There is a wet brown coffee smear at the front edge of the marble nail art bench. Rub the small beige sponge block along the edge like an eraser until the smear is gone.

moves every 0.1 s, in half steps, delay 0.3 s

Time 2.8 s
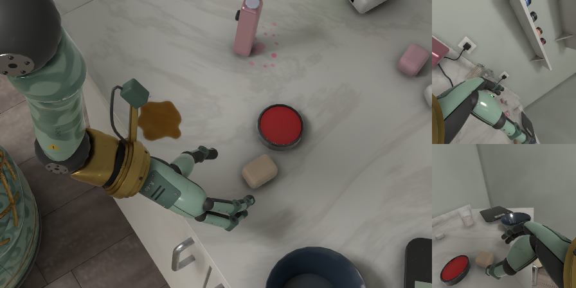C567 R520694322566560545556500417049t513509605i518571606m504569605e470617323 L476652404553495416416486448081t513510603i518411604m503411605e420605448

R530530521502500498500t500506499i500498499m500497499
R521520514t500501500m500499500
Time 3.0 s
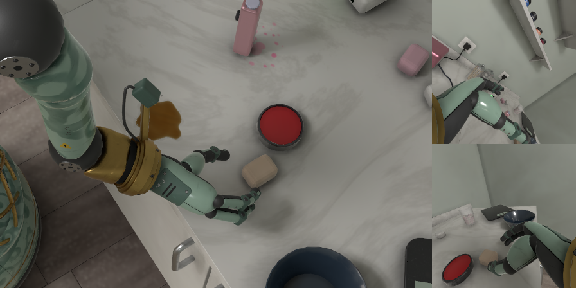C567 R524698324567558546556500417045t513510605i518568606m504568605e470622325 L476652404553495416416486448081t513510603i518411604m503411605e420605448

R513512509t500504500i500495500m500498500
R504508504m500496500
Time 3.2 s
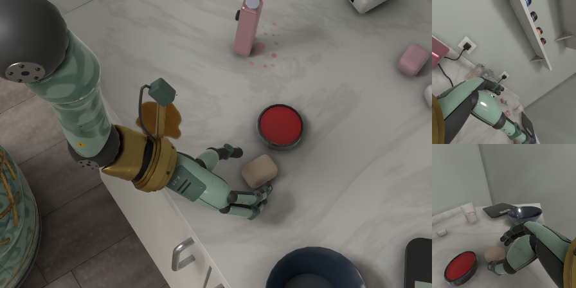C567 R528702327568558546556500417042t513512605i518567606m504566605e470627326 L476652404553495416416486448081t513510603i518411604m503411605e420605448

R500504500t500511500i500489500m500488500
Rt500511500i500489500m500488500
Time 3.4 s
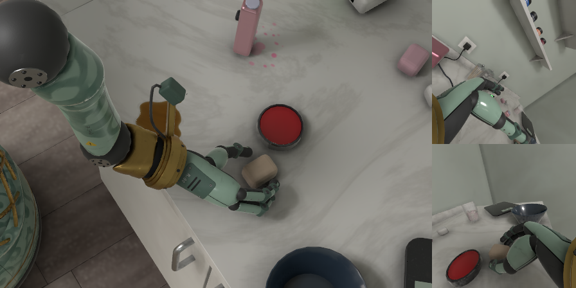C567 R530703328568557546556500417039t513513604i518565605m504566605e469629326 L476652404553495416416486448081t513510603i518411604m503411605e420605448

R498500498t500502500i500498500m500499500
Rt500507498i500495499m500498499
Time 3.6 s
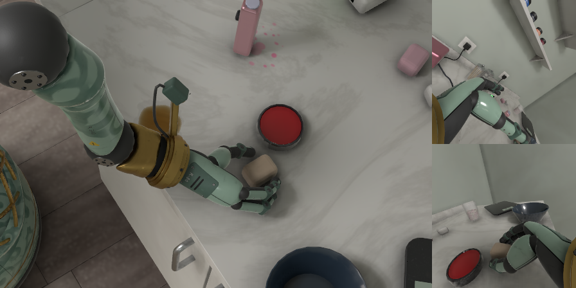C567 R530704328568557546556500417032t513517605i518561605m504561605e469630326 L476652404553495416416486448081t513510603i518411604m503411605e420605448

Rt501511497i500492498m500497499
Rt501513497m500495499
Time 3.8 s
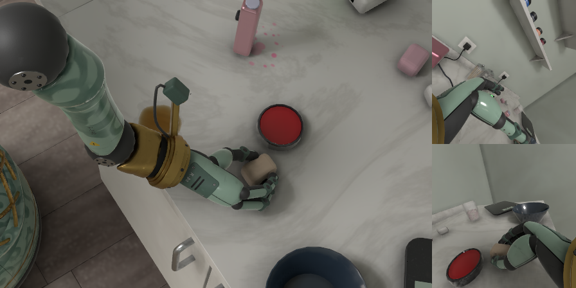C567 R530704328568557546556500417022t513521605i518556606m504556606e469630326 L476652404553495416416486448081t513510603i518411604m503411605e420605448

hold
Rm500497499
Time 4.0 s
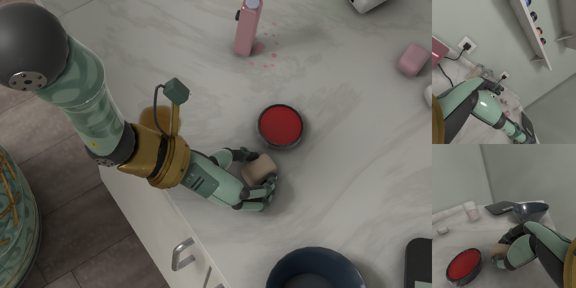C567 R530704328568557546556500417019t513524604i518554605m504556605e469630326 L476652404553495416416486448081t513510603i518411604m503411605e420605448

Ri500495498m500497499
R496498498
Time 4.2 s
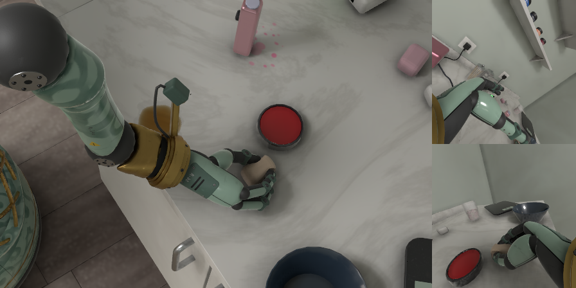C567 R530704328568557546556500417012t514528603i518551605m504554605e469630326 L476652404553495416416486448081t513510603i518411604m503411605e420605448

R494498499
Rt500506498i499496499
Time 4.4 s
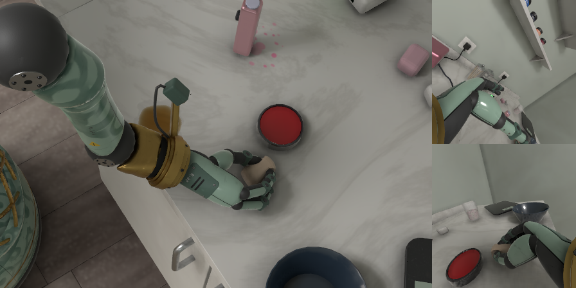C567 R530704328568557546556500417011t514529603i518551604m504554605e469630326 L476652404553495416416486448081t513510603i518411604m503411605e420605448

hold
Rm500497499
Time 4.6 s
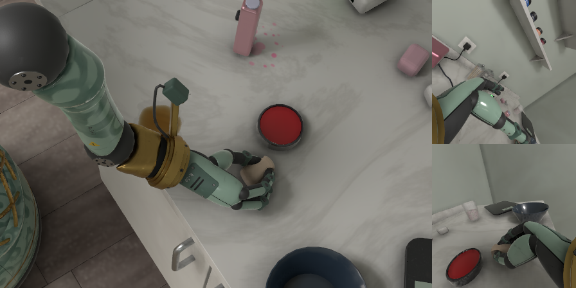C567 R530704328568557546556500417010t514529603i518550604m504553604e469630326 L476652404553495416416486448081t513510603i518411604m503411605e420605448

hold
R496492498
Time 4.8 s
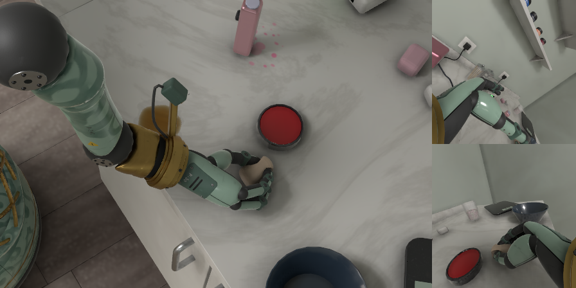C567 R530704328568557546556500417010t513529603i517550604m504553604e469630326 L476652404553495416416486448081t513510603i518411604m503411605e420605448

R492482499
R476472502
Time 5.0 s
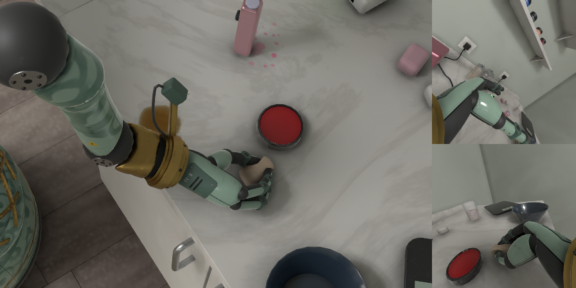C567 R530704328568557546556500417009t513530603i517550604m503553604e469630326 L476652404553495416416486448081t513510603i518411604m503411605e420605448

R457468508
R439478512
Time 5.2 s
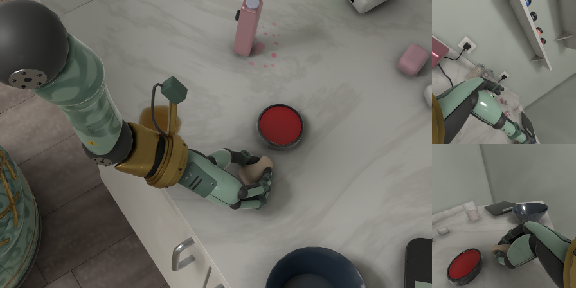C567 R529702328568557546556500417009t513530603i517550604m503552604e470628326 L476652404553495416416486448081t513510603i518411604m503411605e420605448

R423498513
R419510514
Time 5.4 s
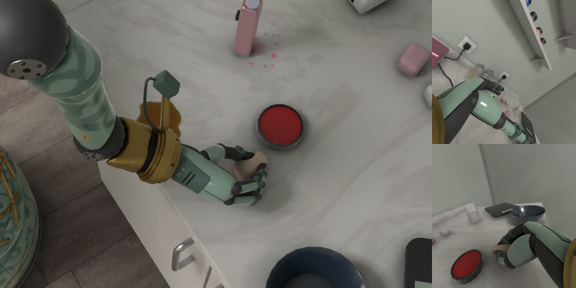C567 R525698329568557546556500417009t513530603i517550604m503552604e469623327 L476652404553495415416486448081t513510603i518411604m503411605e420605448

R423514513
R437512512e494518521
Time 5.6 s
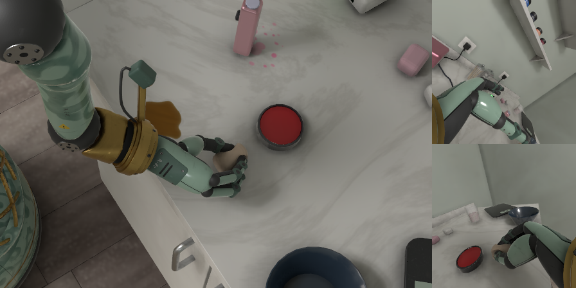C567 R516698331568557546556500417009t513530603i517550604m503552604e469622329 L475652404553495416416486448081t513510603i518411604m503411605e420605448

R458508506e494514519
R478504502
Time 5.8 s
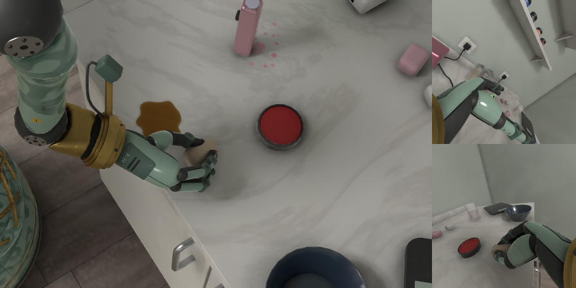C567 R508699333568557546556500417009t513530603i517550604m503552604e468624331 L475652404553495416416486448081t513510603i518411604m503411605e420605448

R490502499
hold
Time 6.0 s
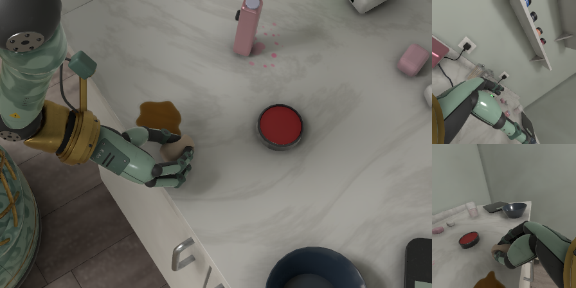C567 R503700333568557546556500417009t513530603i517550604m503552604e468625334 L476652405553495416416486448081t513510603i518411604m503411605e420605448

hold
hold
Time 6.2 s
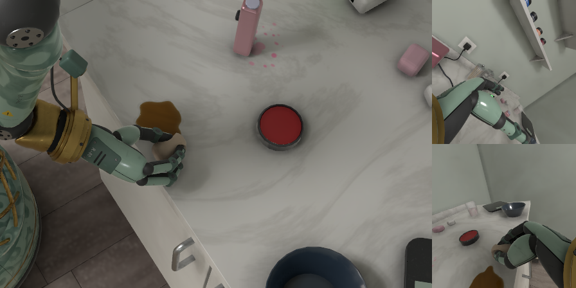C567 R502700334568557546556500417009t513530603i517550604m503552604e468626334 L476652405553495416416486448081t513510603i518411604m503411605e420605448

hold
hold
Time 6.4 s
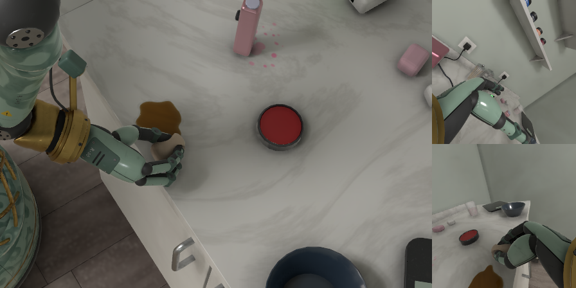C567 R502700334568557546556500417009t513530603i517550604m503552604e468626334 L476652404553495416416486448081t513510603i518411604m503411605e420605448

R500502498
hold
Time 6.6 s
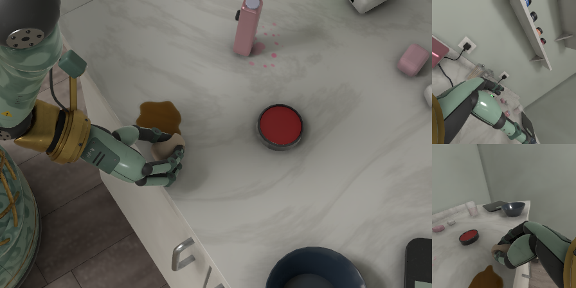C567 R502700334568557546556500417009t513530603i517550604m503552604e468626334 L476652404553495416416486448081t513510603i518411604m503411605e420605448

hold
hold
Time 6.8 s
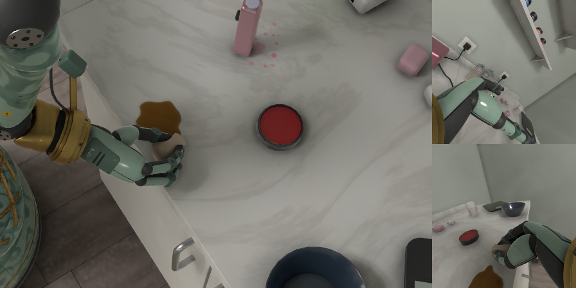C567 R502700334568557546556500417009t513530603i517550604m503552604e468626334 L476652405553495416416486448081t513510603i518411604m503411605e420605448

R496506502
R493514507
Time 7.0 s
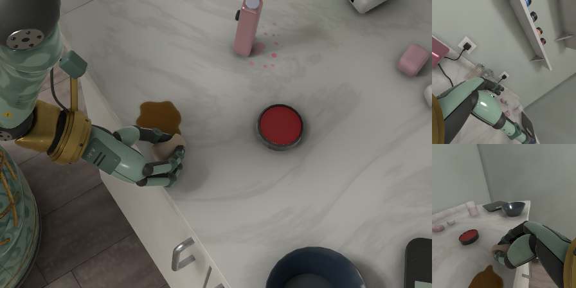C567 R502701334568557546556500417009t513530603i517550604m503552604e468626334 L476652405553495416416486448081t513510603i518411604m503411605e420605448

R489516509
R487516513
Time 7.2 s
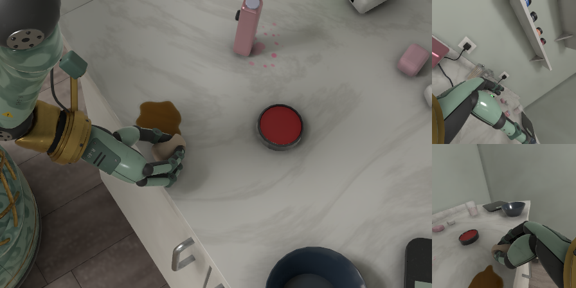C567 R502701334568557546556500417009t513530603i517550604m503552604e468626334 L476652404553495416416486448081t513510603i518411604m503411605e420605448

R484510522
R477502530
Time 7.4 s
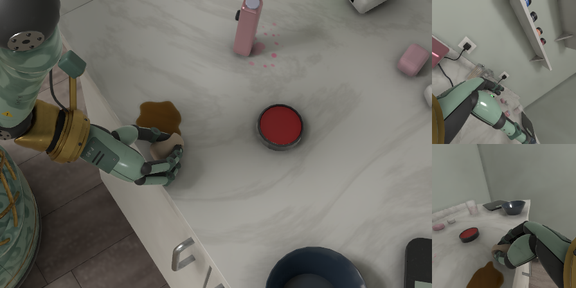C567 R501703335568557546556500417009t513530603i517550604m503552604e467628335 L476652404553495416416486448081t513510603i518411604m503411605e420605448

R464500546
R457500558t500504499m500499500
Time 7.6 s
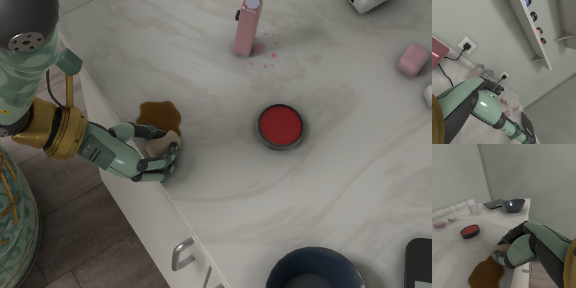C567 R500704337568557546556500417009t513530603i517550604m503552604e466630336 L476652404553495416416486448081t513510603i518411604m503411605e420605448

R463500552e488510521
R475500535i500496499m500498500e496510504
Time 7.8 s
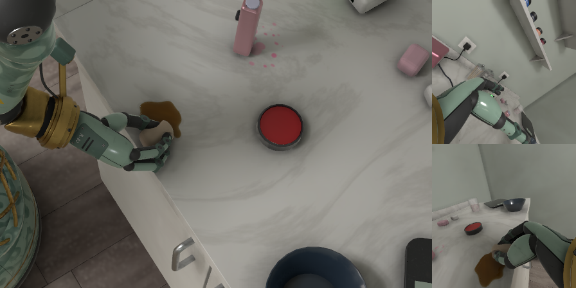C567 R496704342568557546556500417009t513530603i517550604m503552604e465630339 L476652404553495416416486448081t513510603i518411604m503411605e420605447

R503500508t500505499e505502489
R530500481t500504499i500497499
